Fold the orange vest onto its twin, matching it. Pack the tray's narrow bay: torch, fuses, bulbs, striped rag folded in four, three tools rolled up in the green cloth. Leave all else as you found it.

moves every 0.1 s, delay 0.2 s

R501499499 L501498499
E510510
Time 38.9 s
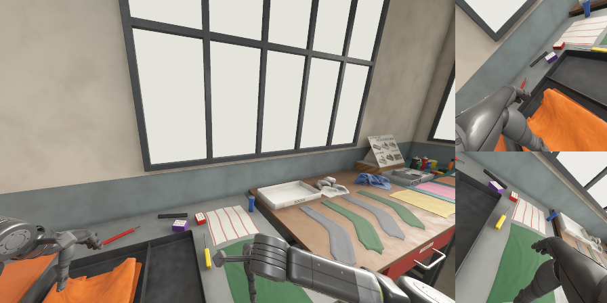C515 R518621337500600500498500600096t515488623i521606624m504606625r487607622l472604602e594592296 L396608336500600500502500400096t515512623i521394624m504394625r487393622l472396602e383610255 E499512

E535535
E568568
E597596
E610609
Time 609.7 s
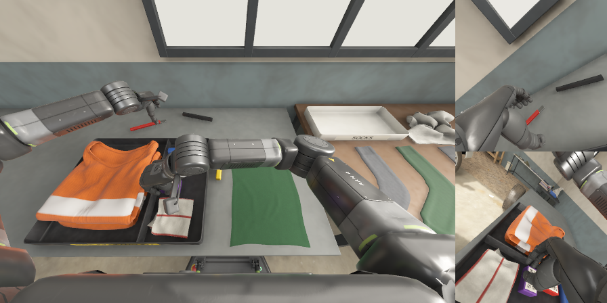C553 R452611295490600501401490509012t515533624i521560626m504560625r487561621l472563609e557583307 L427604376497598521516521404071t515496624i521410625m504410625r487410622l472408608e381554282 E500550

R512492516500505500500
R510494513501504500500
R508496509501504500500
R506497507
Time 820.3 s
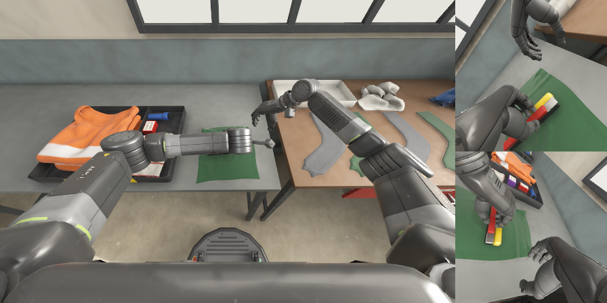C555 R539621370500600500412500547048t515515624i521578626m504578625r487579621l472581609e601582295 L506631347486599506499506400012t515469624i521441626m504442625r488447622l472446609e434583308 E500552

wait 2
L499499499t499482494i500511496m500507496
Lt500496499i500503499m500502499r500501500
Lt500501500i500499500m500499500r500499500l500499500
Lt500501500i500498500m500498500r500498500l500498500
Lt500501500i500498500m500498500r500497500l500497500
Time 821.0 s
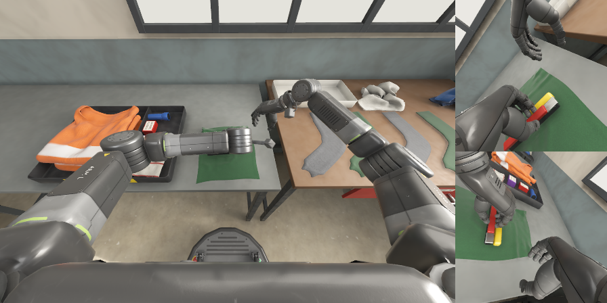C555 R539621369500600500412500547048t515515624i521578626m504578625r487579621l472581609e600582295 L506631346486599506499506400013t515470624i521441626m503442625r488447622l472446609e434583308 E500552

Lt500501500i500497500m500498500r500497500l500497500
Lt500505500i500493500m500494500r500491500l500493500
Lt500503500i500492500r500490500l499489500
Lt500501500i500496500r500491500l500490500
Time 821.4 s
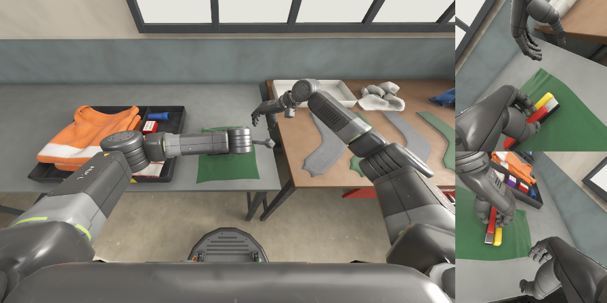C555 R539621369500600500412500547048t515515624i521578626m504578625r487579621l472581609e601582295 L506631346486599506499506400019t515472624i521438626m503439625r488444622l472442609e434583308 E500552

Lt500498500i500500499
hold
Li500501500
hold
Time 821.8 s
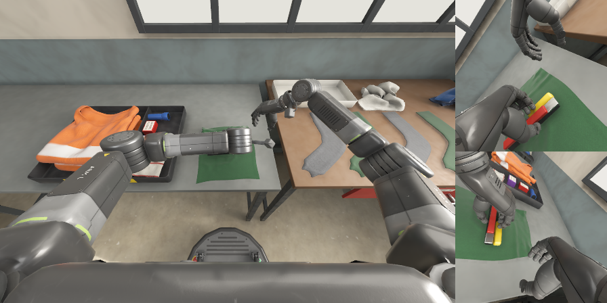C555 R539621369500600500412500547048t515515624i521578626m504578625r487579621l472581609e601582295 L506631346486599506499506400025t515473625i521433625m503434625r488433622l472431609e434583308 E500552

hold
L499497499499500500500
L499495499
L499492499499500499500
L499490499
L499488500499500498500
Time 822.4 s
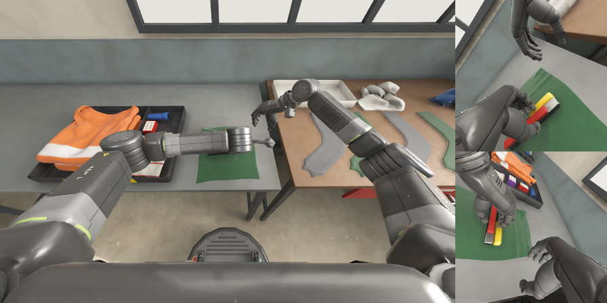C555 R539621369500600500412500547048t515515624i521578626m504578625r487579621l472581609e601582295 L506630346486599505499505400024t515473625i521433626m503434625r488433622l472431609e434583308 E500552

L499488500
L499490500499500498500
L499493499
hold
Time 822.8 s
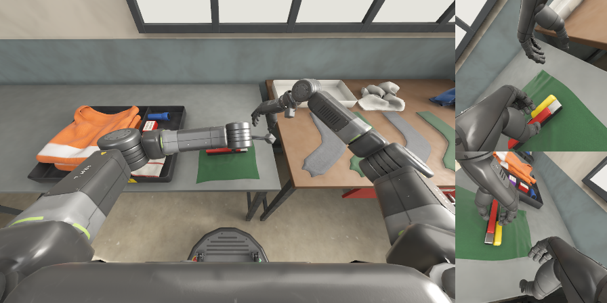C555 R539621369500600500412500547048t515515624i521578626m504578625r487579621l472581609e601582295 L506627346488599504499504400024t515473625i521433626m503434625r488433622l472431609e433582308 E500552

hold
hold
B501500500
B508500500
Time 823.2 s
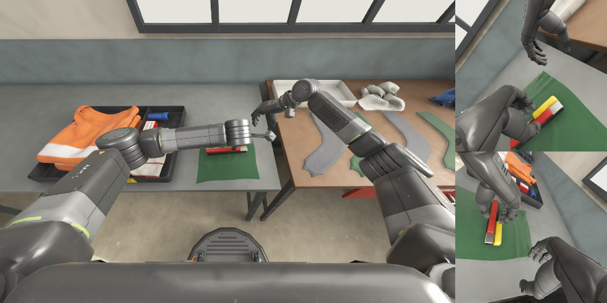C555 R539621369500600500412500547048t515515624i521578626m504578625r487579621l472581609e601582295 L506625346489599503499503400024t515473625i521433626m503434625r488433622l472431609e433581308 E500552

B520500500
B529500500
B527500500
B515500500
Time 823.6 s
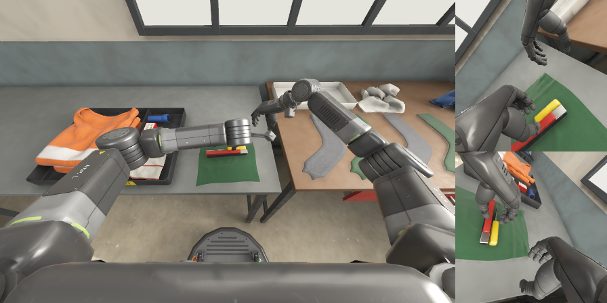C554 R542618371500600500412500547048t515515624i521578626m504578625r487579621l472581609e603579296 L509622348489599504499504400024t515473625i521433626m503434625r488433622l472431609e435579310 E500552

hold
hold
hold
hold
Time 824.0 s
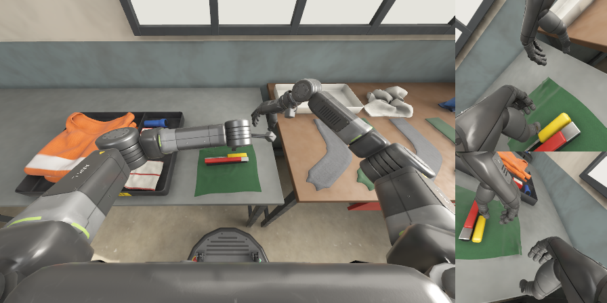C556 R538623364500600500412500547048t515515624i521578626m504578625r487579621l472581609e600583288 L506627341489599503499503400024t515473625i521433626m503434625r488433622l472431609e432583303 E500552

L499502505
hold
hold
hold
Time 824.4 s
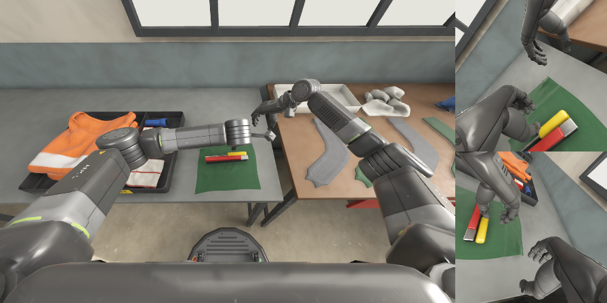C554 R540625372500600499412500547048t515515624i521578626m504578625r487579621l472581609e602586297 L507629349489599503500503400024t515473625i521433626m503434625r488433622l472431609e434585310 E500552

hold
hold
R498499500500499500500t500502500i500498500m500499500r500498500l500499500 L497498501500502499500t500501500i500499500m501498500r500499500l500499500
R497499500500498500500t500504500l500498500 L494497502500505499500t500507500i500493500m501493500r500493500l500493500
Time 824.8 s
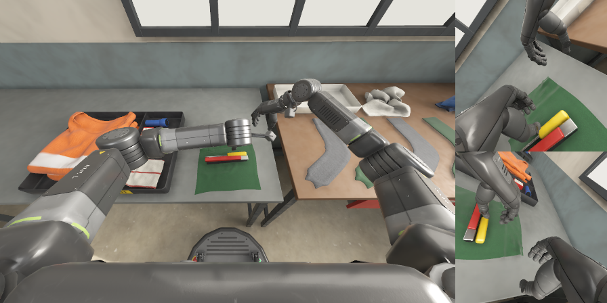C555 R541622367500600500412500547048t515515624i521578626m504578625r487579621l472581609e602583292 L508626344489599503499503400024t515473625i521433626m503434625r488433622l472431609e434582306 E500552

R497499499500497500500t501511499i499494499m500497499 L491496503500508498500t500510500i500491500m500490500r500490500l500490500
R496499499500496500500t500502500i500498500m500499500 L488496504499510498500
R495499499500495500500t500497500i500501500 L485495505498513497500
R494499499500494500500 L483495507498516496500
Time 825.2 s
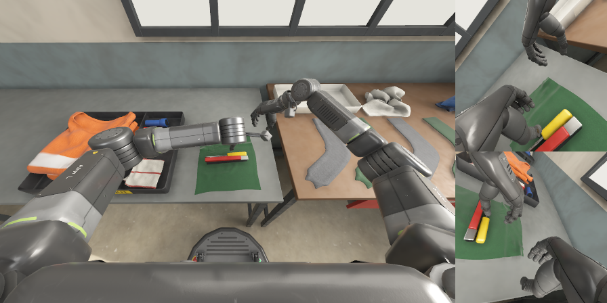C555 R540622367500600500410500544038t516522624i521574625m504576625r487577621l472579609e602583293 L506625345491600504492503400040t515480625i521426626m504426625r488425622l472423609e431582306 E500552

R494500499500494500500 L482495508498518496500i500499500
R493500500500494500500 L482495508499518497500
R493500500501494499500 L483496507499517497500
R494501500501493499500 L483496507498517497500
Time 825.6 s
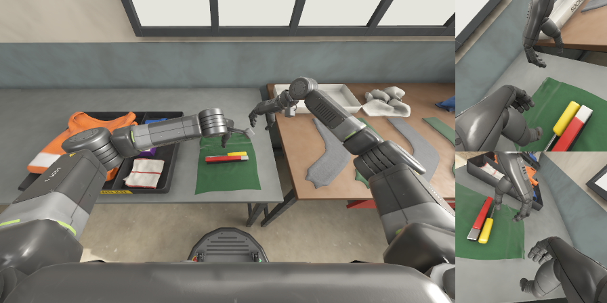C555 R538623367499600499407500537044t515517624i521576625m504576625r487577621l472579609e600583294 L500624348496600502470501405044t515483625i521424626m504424625r488423622l472421609e419580303 E500552

R494501499500493500500 L484497508498518498500e479489493
R493501500500494500500 L484497508499518499500e482488494
R493501500500494500500 L485498508500518499500
R493502500500494500500 L485499507500518499500
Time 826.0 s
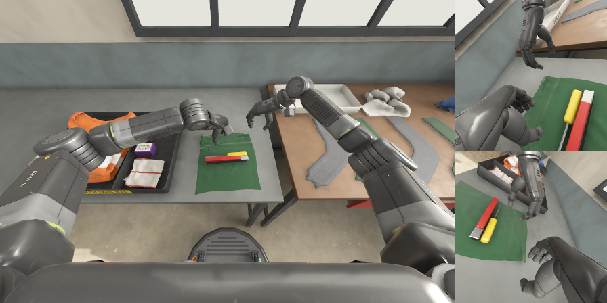C555 R536623368500600500404500528044t515517624i521576625m504576625r487577621l472579609e597583296 L494623352499600500448500415044t515483625i521424626m504424625r488423622l472421609e409577300 E500552

R493501500500494500500 L486500507500518500500
R492501500500495500500 L487500507500517500500
R492502500500494500500 L487501507500518500500
R493502500500494500500 L487502507500518500500
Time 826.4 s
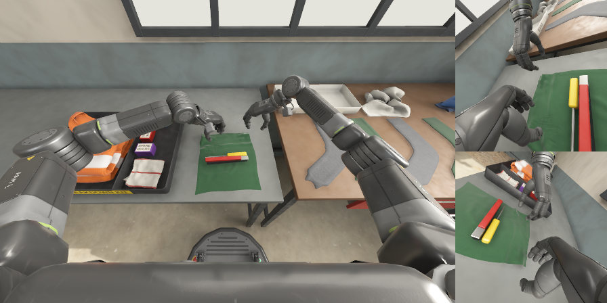C555 R533625368500600500402500520044t515517624i521576625m504576625r487577621l472579609e593583298 L488623355500600500428500430044t515483625i521424626m504424625r488423622l472421609e404574298 E500552

R492502500500494500500 L487503507500518500500
R493503501500495500500 L489503507500518500500
R492504501500495500500 L489504507500518500500
R492504501500495500500 L489505507501518500500
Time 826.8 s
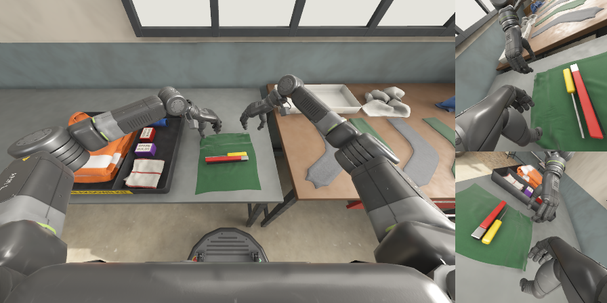C555 R530626369500600500401500512044t515517624i521576625m504576625r487577621l472579609e589583300 L483625358500600500414500449044t515483625i521424626m504424625r488423622l472421609e403573297 E500552

R492504500500495500500 L489506506501518500500
R492503500501495500500 L490506506500518500500
R493503501501495500500 L492506505500516500500
R494503501500496500500 L493505504500513500500
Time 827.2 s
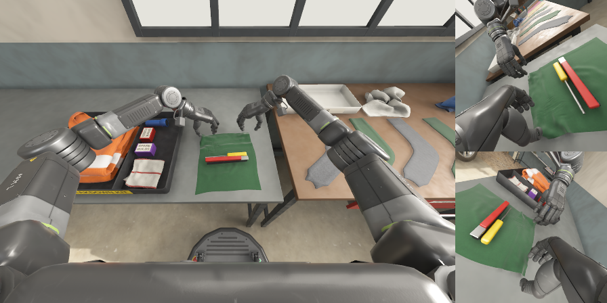C555 R527628369500600500400500505044t515517624i521576625m504576625r487577621l472579609e584583302 L479627361500600500403500475044t515483625i521424626m504424625r488423622l472421609e406575298 E500552

R496502500500497500500 L495503503501510500500
R497501499500498500500 L496502502501507501500
R499500499
L500499499500501500500
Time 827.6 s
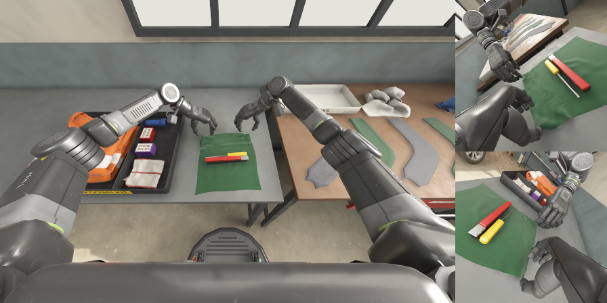C555 R525630370500600500400500500044t515517624i521576625m504576625r487577621l472579609e581582303 L476629363500600500401500490044t515483625i521424626m504424625r488423622l472421609e410577299 E500552

hold
hold
hold
R500500499 L499501501
R500503498 L498503502
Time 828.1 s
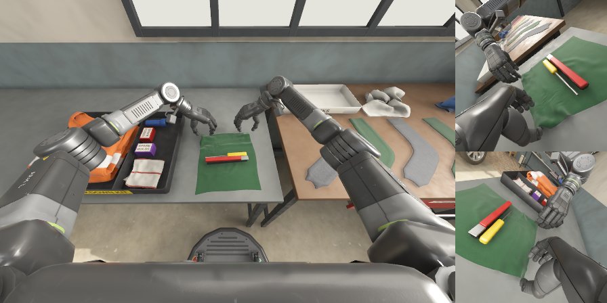C555 R524630370500600500400500500044t515517624i521576625m504576625r487577621l472579609e580582303 L476630363500600500400500491044t515483625i521424626m504424625r488423622l472421609e410577300 E500552

R500506498 L497506502
R501509498501500501500 L497509502e503501501
R501510498 L498511501
R501510498 L499510500
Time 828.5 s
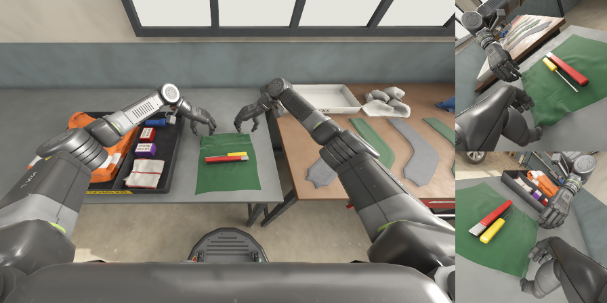C555 R524632370500600500400500500044t515517624i521576625m504576625r487577621l472579609e580583303 L475632364500600500400500491044t515483625i521424626m504424625r488423622l472421609e410577300 E500552

R500509499 L500509499
R500506499 L500506499
R500503499 L501503499
R500500499
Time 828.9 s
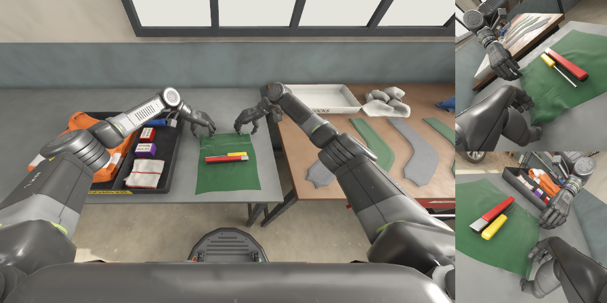C555 R525636369499600500400499500044t515517624i521576625m504576625r487577621l472579609e580585302 L475636365500600500400500491044t515483625i521424626m504424625r488423622l472421609e411579300 E500552

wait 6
L501499499
hold
hold
hold
R500500499
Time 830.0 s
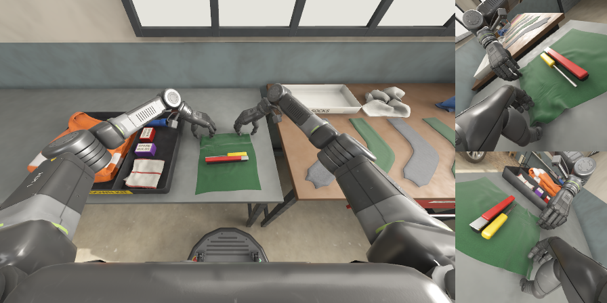C555 R524636369499600501400499500044t515517624i521576625m504576625r487577621l472579609e580585302 L475637365500600500400500491044t515483625i521424626m504424625r488423622l472421609e412579300 E500552

R500501499 L500501499
R500503499 L500503499
R500503499 L500504499
R500504499 L500503499
R500504499 L500503499
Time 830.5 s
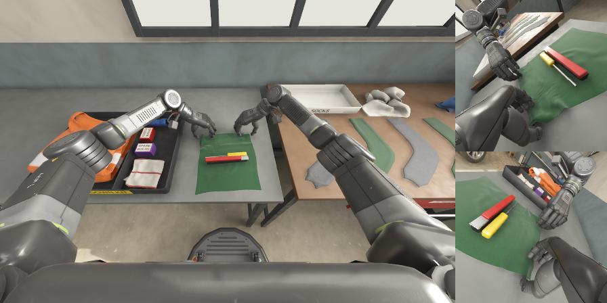C555 R524638370499600500400499500044t515517624i521576625m504576625r487577621l472579609e579586302 L475638365500600500400500491044t515483625i521424626m504424625r488423622l472421609e412580300 E500552

L500503499
R501504499
hold
Rt500501501m500501501 Lt500499500
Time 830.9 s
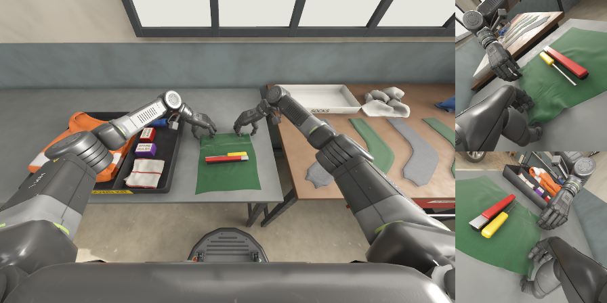C554 R523641374499600501400499499044t515517624i521576625m504576625r487577621l472579609e578589307 L474641369501600500400501491044t515483625i521424625m504424625r488423622l472421609e412583304 E500552

hold
Rt500503500i500498500m500498500r500497500l500498500 Lt500496500i500503500m500502500r500503500l500503500
R501504499t500508500i500492500m500492500r500492500l500492500 L501503499t500491500i500509500m500508500r500508500l500508500
R500503499t500502500i500498500m500499500r500494500l500494500 Lt500495500i500502500m500501500r500506500l500506500
R499503498t500508499i500498500m500499500r500496500l500496500 L501503499t501480496i500510498m500505499r500505500l500505500
R499503498t501516497i500494499m500497499r500497500l500497500 L500502499t503465487i499519494m501509497r500505500l500504500
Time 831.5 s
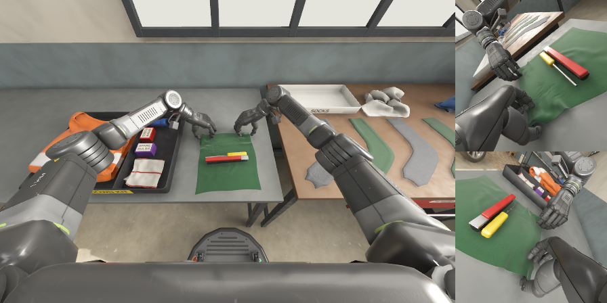C554 R523641374499600501400499499038t516519625i521572625m504572625r487570621l472573609e578589307 L475641369501600500400501491036t515479625i521428626m504429625r488429622l472428609e412583304 E500552

R498502498t501524495i499489498m500494499 L501502499t505457480i499525492m501513496
Rt501519495i499489498m500494499r500498500l500497500 L501501499t504471484i499520493m500512497r500505500l500504500
R500502499t501512496i500490498m500494499r500496500l500496500 L502500498t503483491i500516495r500505500l500505500
R501502499t500507498i500491498m500494499r500495500l500495500 L501501498t502488495i500515496m500506499r500505500l500505500
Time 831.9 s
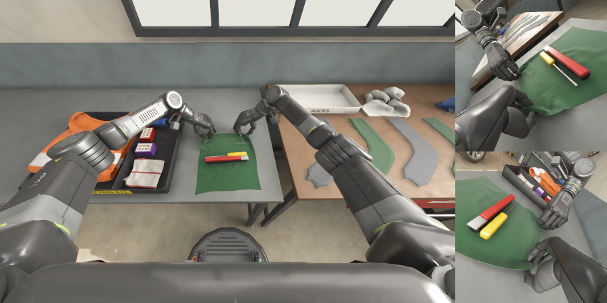C555 R523638370499600501400499500012t516540620i520566624m504568624r487568621l472570609e578586303 L476639365501600500400501491000t516450616i520439623m504438622r488435622l472432609e413580300 E500552

Ri500492498 Lt501493498i500513497m500505499r500504500l500505500
Rt500503500i500494499m500496500r500497500l500497500 L500502499t500499501i500509498m500504500r500504500l500504500
Rt500499501r500497500l500497500 Lt500504503i500507499m500503500r500504500l500504500
R502501499t499495502i500498500r500497500l500497500 Lt499506504i500505499m500502500
